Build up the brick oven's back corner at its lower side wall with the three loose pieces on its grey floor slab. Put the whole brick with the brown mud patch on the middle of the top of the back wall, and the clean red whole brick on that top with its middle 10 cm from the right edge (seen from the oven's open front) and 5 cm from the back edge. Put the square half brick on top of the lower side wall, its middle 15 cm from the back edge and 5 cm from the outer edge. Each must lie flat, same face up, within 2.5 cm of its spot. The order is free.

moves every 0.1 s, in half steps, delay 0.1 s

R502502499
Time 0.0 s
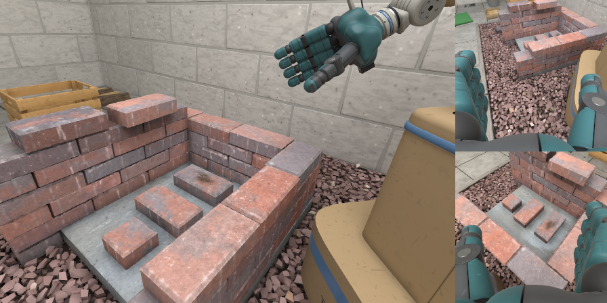C528 R544527397417556497496499600156t500404681i543593684m514593684r486593684l457593684e666443399 L540526206451535579585500553156t500597680i543407683m514407683r486407683l457407683e635462188

L500502500
R502502499
hold
hold
hold
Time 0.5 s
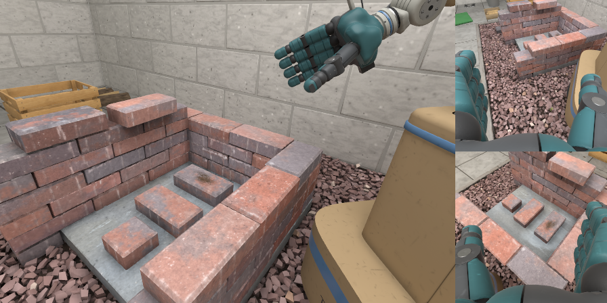C528 R544527397417556497496499600156t500404681i543593684m514593684r486593684l457593684e666443399 L540526206451535580585500553156t500597680i543407683m514407683r486407683l457407683e635462188

hold
hold
hold
hold
hold
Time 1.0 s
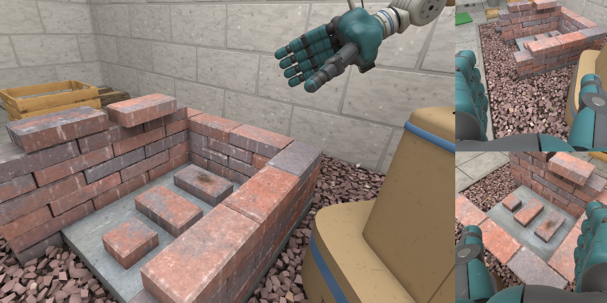C528 R544527397417556497496499600156t500404681i543593684m514593684r486593684l457593684e666443399 L540526206451535580585500553156t500597680i543407683m514407683r486407683l457407683e635462188

hold
hold
hold
hold
hold
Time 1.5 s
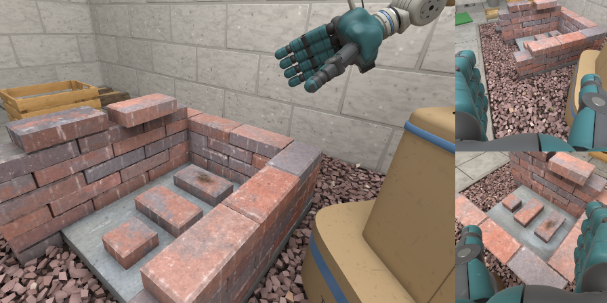C528 R544527397417556497496499600156t500404681i543593684m514593684r486593684l457593684e666443399 L540526206451535580585500553156t500597680i543407683m514407683r486407683l457407683e635462188

hold
hold
hold
hold
hold
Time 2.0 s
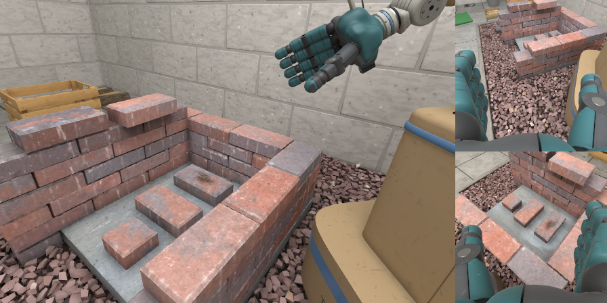C528 R544527397417556497496499600156t500404681i543593684m514593684r486593684l457593684e666443399 L540526206451535580585500553156t500597680i543407683m514407683r486407683l457407683e635462188

hold
hold
hold
hold
hold
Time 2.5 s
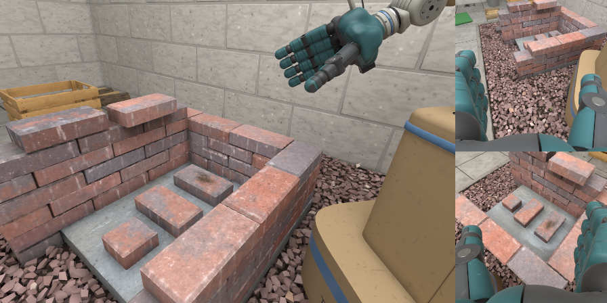C528 R544527397417556497496499600156t500404681i543593684m514593684r486593684l457593684e666443399 L540526206451535580585500553156t500597680i543407683m514407683r486407683l457407683e635462188

hold
hold
hold
hold
hold
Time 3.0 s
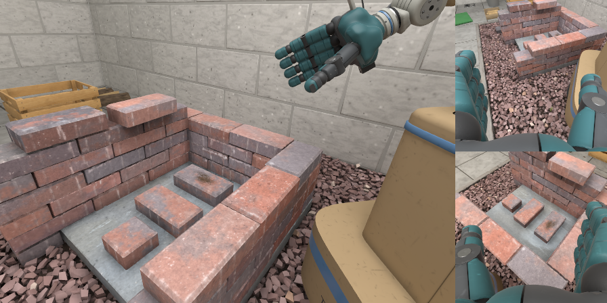C528 R544527397417556497496499600156t500404681i543593684m514593684r486593684l457593684e666443399 L540526206451535580585500553156t500597680i543407683m514407683r486407683l457407683e635462188

hold
hold
hold
hold
hold
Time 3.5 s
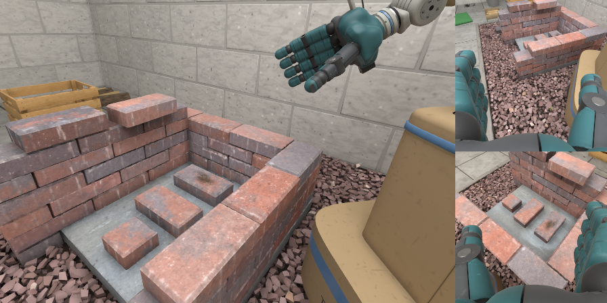C528 R544527397417556497496499600156t500404681i543593684m514593684r486593684l457593684e666443399 L540526206451535580585500553156t500597680i543407683m514407683r486407683l457407683e635462188

hold
hold
hold
hold
hold
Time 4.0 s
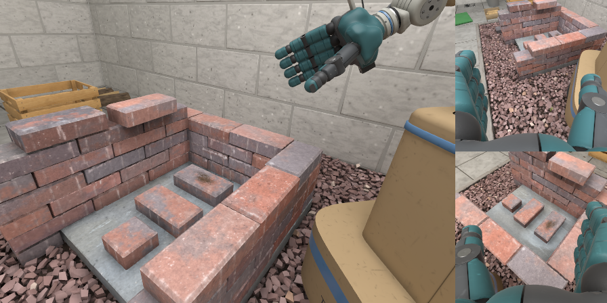C528 R544527397417556497496499600156t500404681i543593684m514593684r486593684l457593684e666443399 L540526206451535580585500553156t500597680i543407683m514407683r486407683l457407683e635462188

hold
hold
hold
hold
hold
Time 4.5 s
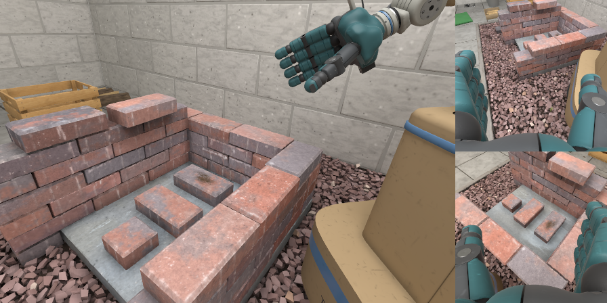C528 R544527397417556497496499600156t500404681i543593684m514593684r486593684l457593684e666443399 L540526206451535580585500553156t500597680i543407683m514407683r486407683l457407683e635462188

hold
hold
hold
hold
hold
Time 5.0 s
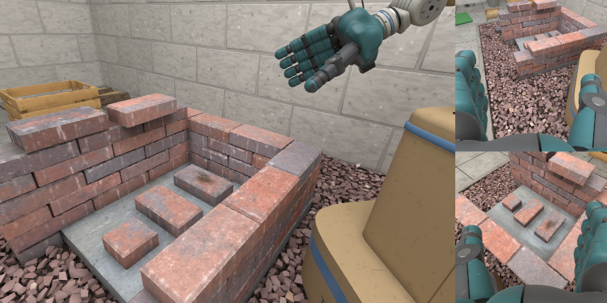C528 R544527397417556497496499600156t500404681i543593684m514593684r486593684l457593684e666443399 L540526206451535580585500553156t500597680i543407683m514407683r486407683l457407683e635462188

hold
hold
hold
hold
hold
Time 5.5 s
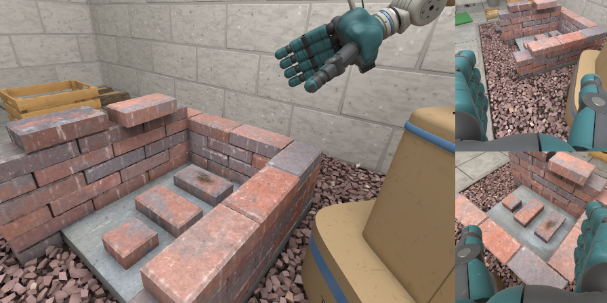C528 R544527397417556497496499600156t500404681i543593684m514593684r486593684l457593684e666443399 L540526206451535580585500553156t500597680i543407683m514407683r486407683l457407683e635462188

hold
hold
hold
hold
hold
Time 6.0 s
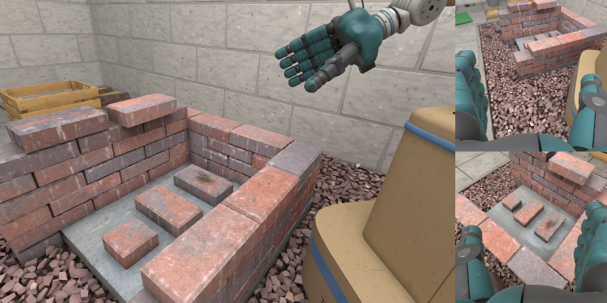C528 R544527397417556497496499600156t500404681i543593684m514593684r486593684l457593684e666443399 L540526206451535580585500553156t500597680i543407683m514407683r486407683l457407683e635462188

hold
hold
hold
hold
hold
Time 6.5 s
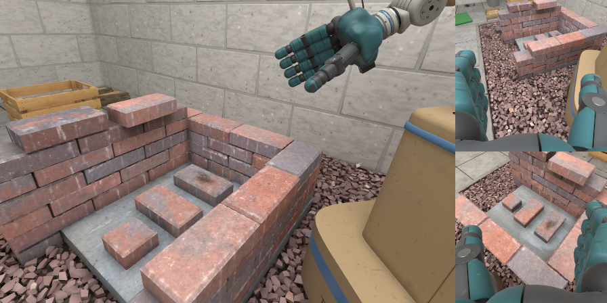C528 R544527397417556497496499600156t500404681i543593684m514593684r486593684l457593684e666443399 L540526206451535580585500553156t500597680i543407683m514407683r486407683l457407683e635462188

hold
hold
hold
hold
hold
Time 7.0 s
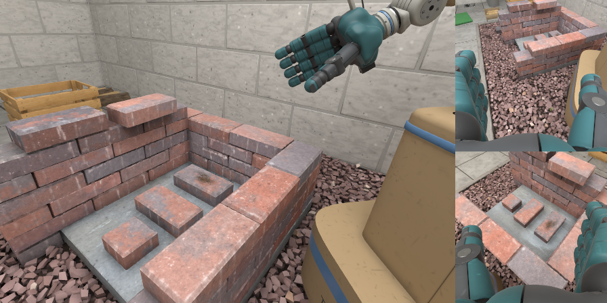C528 R544527397417556497496499600156t500404681i543593684m514593684r486593684l457593684e666443399 L540526206451535580585500553156t500597680i543407683m514407683r486407683l457407683e635462188

hold
hold
hold
hold
hold
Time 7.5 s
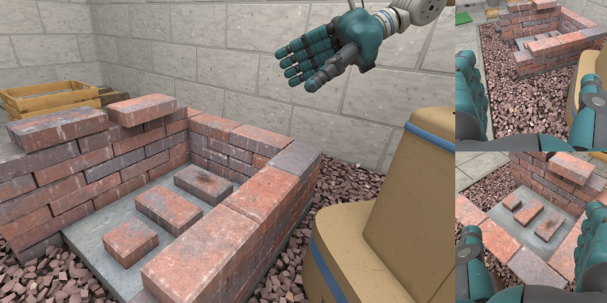C528 R544527397417556497496499600156t500404681i543593684m514593684r486593684l457593684e666443399 L540526206451535580585500553156t500597680i543407683m514407683r486407683l457407683e635462188

hold
hold
hold
hold
hold
